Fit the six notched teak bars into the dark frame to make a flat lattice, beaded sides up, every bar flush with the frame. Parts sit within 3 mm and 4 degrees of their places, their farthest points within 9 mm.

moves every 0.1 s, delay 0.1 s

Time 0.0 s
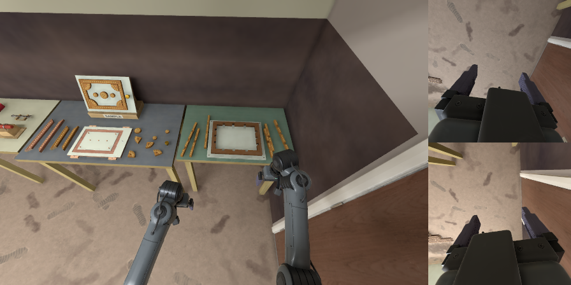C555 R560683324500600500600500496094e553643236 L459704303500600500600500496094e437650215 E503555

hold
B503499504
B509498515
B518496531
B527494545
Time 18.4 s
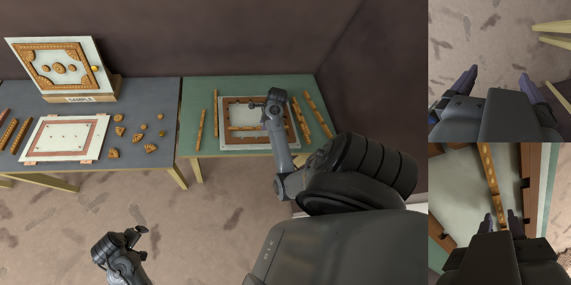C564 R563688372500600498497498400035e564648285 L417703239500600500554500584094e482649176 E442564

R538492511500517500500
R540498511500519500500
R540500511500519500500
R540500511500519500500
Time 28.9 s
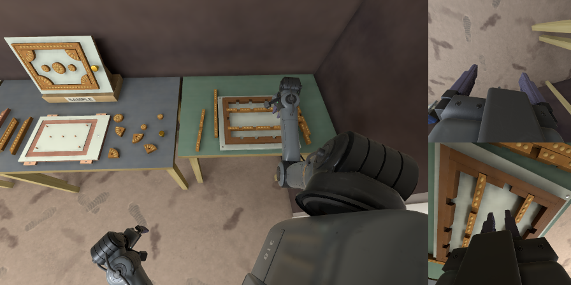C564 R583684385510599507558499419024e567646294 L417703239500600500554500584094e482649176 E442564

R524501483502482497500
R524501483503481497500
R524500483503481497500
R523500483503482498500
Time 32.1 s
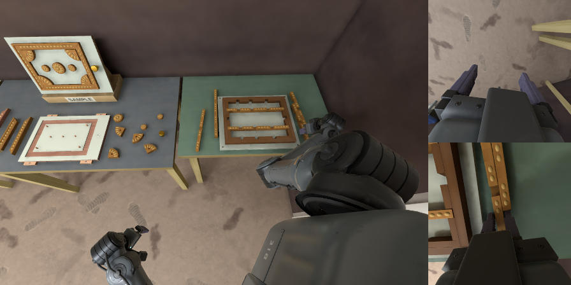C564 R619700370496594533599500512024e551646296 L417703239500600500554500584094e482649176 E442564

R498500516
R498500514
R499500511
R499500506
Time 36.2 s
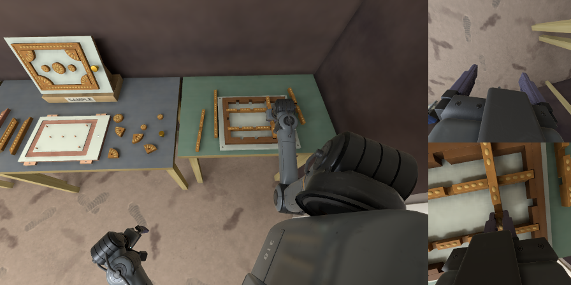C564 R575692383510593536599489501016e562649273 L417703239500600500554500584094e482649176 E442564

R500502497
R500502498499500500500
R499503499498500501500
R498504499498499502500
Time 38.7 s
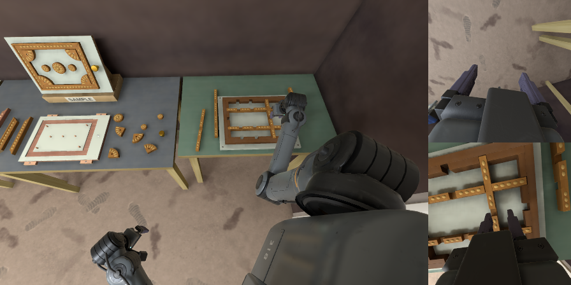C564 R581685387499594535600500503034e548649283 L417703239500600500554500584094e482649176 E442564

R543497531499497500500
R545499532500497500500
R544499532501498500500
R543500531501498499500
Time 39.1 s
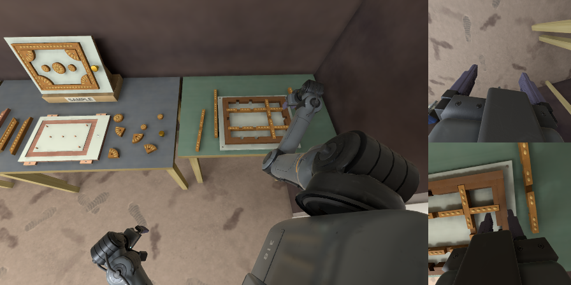C564 R603684402497594534600501508034e559643307 L417703239500600500554500584094e482649176 E442564

R541506529500498499500
R537511526500498500500
R524515517
R511516507500499499500
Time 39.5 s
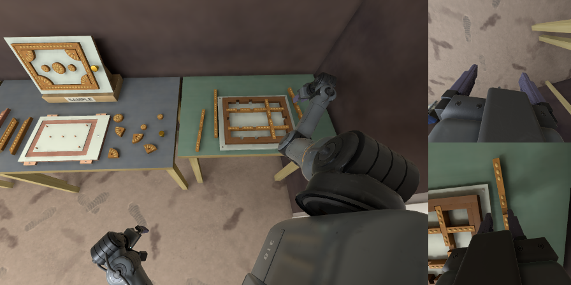C564 R617687413495594534599501511034e570636317 L417703239500600500554500584094e482649176 E442564

R503512501
hold
hold
hold
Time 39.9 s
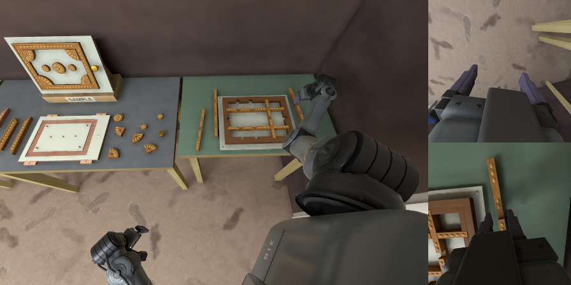C564 R619691414496594534599500512034e574634318 L417703239500600500554500584094e482649176 E442564

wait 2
R500500499
hold
R500501499
hold
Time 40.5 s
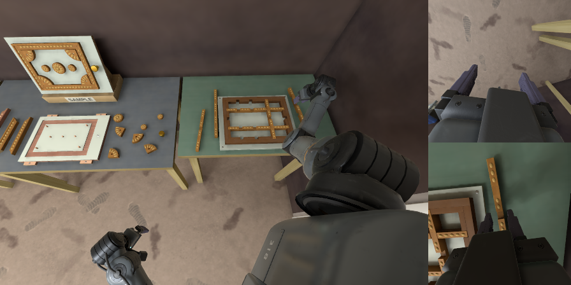C564 R619691413496594534599500512034e574634318 L417703239500600500554500584094e482649176 E442564

hold
hold
R500507500
R500515500
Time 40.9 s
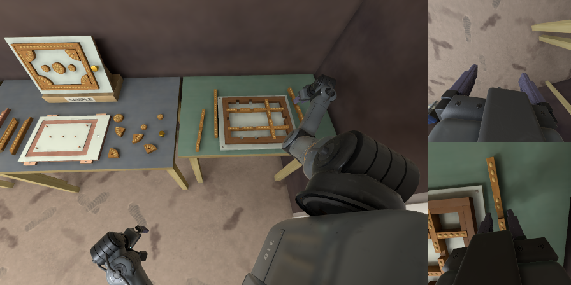C564 R619692413496594534599500512034e574634318 L417703239500600500554500584094e482649176 E442564

R500518500
R500516500501500500465
R500511501
R500507500500500500500
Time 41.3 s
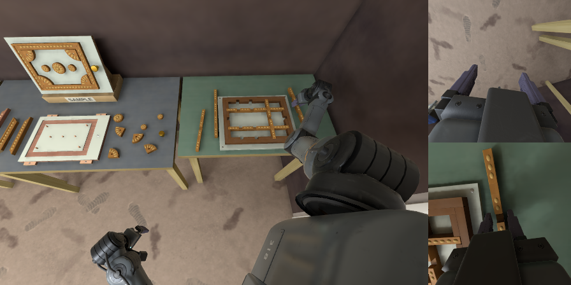C564 R619699413496594534599500512033e575634318 L417703239500600500554500584094e482649176 E442564

hold
hold
hold
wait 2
R500492500
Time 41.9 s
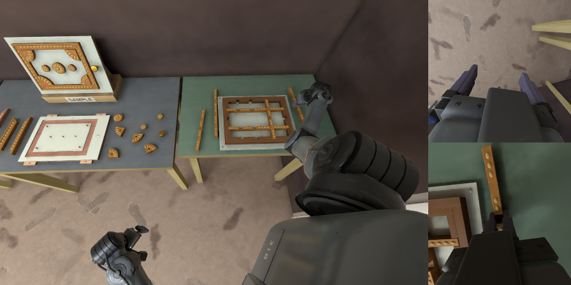C564 R619700413496594534599500512017e576634318 L417703239500600500554500584094e482649176 E442564

R499483500
R494472498
R487465495500501500500
R473471490500501499500
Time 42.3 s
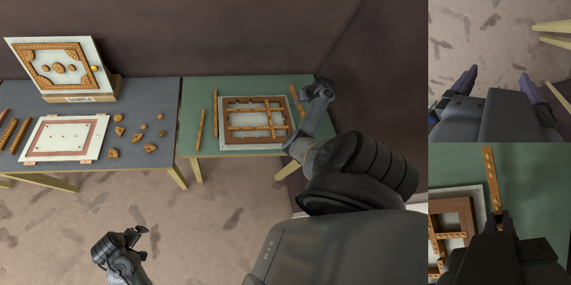C564 R617690412496594534599500511017e573635317 L417703239500600500554500584094e482649176 E442564

R461482485500501498500
R453493481500502498500
R451499481500502498500
R452500481501502498500
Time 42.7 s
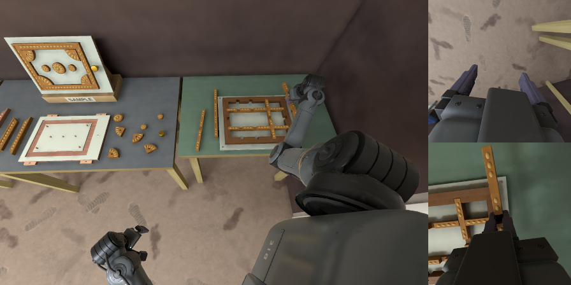C564 R599684406500594535600497509017e562642308 L417703239500600500554500584094e482649176 E442564

R452500481501502498500
R452501481500502499500
R452501482500502499500
R452500483500501498500
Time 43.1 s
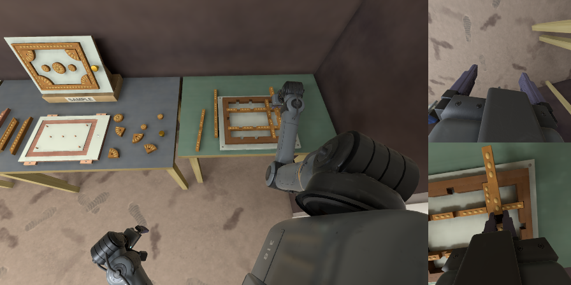C564 R578684397504593535600494505017e557647293 L417703239500600500554500584094e482649176 E442564

R453501482500501498500
R456505482500502498500
R460509484
R473513490
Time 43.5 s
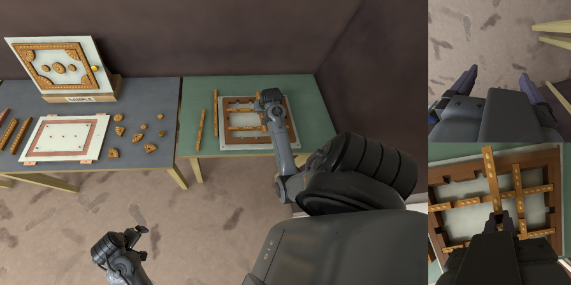C564 R558685389509593535599490502017e565649282 L417703239500600500554500584094e482649176 E442564

R487513496501500500500
R496508499
R500503500
hold
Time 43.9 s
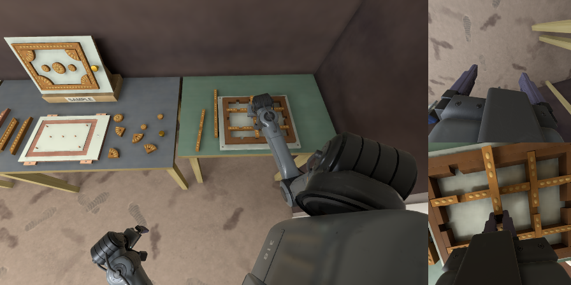C564 R552689388509593536599490502017e569648280 L417703239500600500554500584094e482649176 E442564

hold
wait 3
R500499501
hold
hold
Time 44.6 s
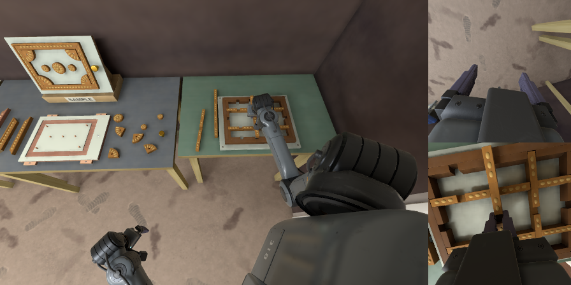C564 R552689388509593536599490502017e569648281 L417703239500600500554500584094e482649176 E442564

hold
R500501499
R500503499
R500505499
R500504499
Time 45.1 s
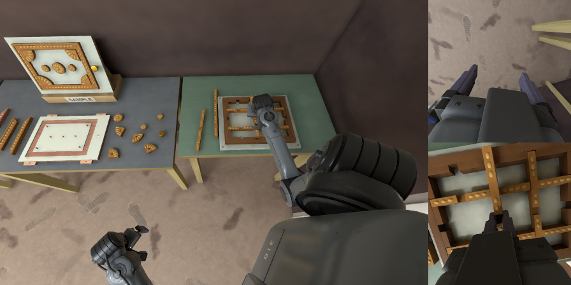C564 R552690388509593536599490502017e569648280 L417703239500600500554500584094e482649176 E442564

R500503500500501500500
R499502500
R498502499501501500500
R499502497501501500500
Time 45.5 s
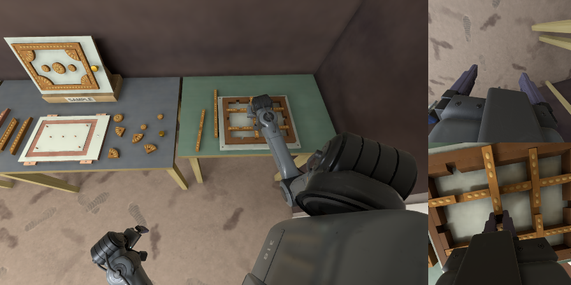C564 R552692387509593536599490501017e570648280 L417703239500600500554500584094e482649176 E442564

R500502496
R500502497
R499503498498500500500
R499504498498499502500
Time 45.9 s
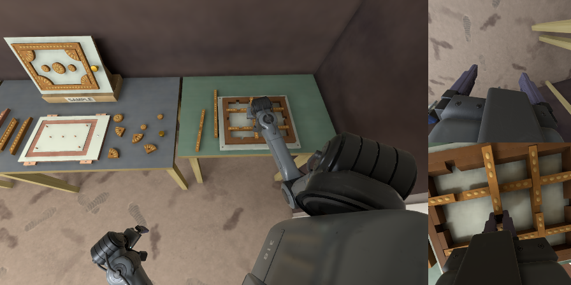C564 R552692387509592537599490501017e570648279 L417703239500600500554500584094e482649176 E442564

R498505498497499503500
R498506499496499505500
R499506499497500506500
R499505499499500505500
